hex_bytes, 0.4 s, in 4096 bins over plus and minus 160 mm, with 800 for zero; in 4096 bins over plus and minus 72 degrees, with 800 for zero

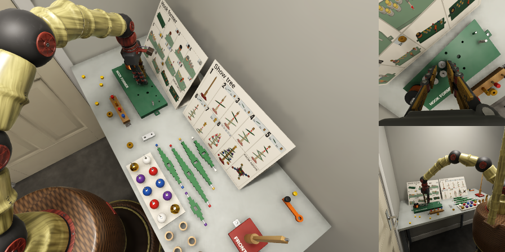R -216 810 680, 9 100 -1, -15 0 -99, 29. Base. Camera 877, 1 89 46, 100 -1 0

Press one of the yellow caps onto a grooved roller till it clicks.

4DD7DD6F67FA7DFA0EC18800800800
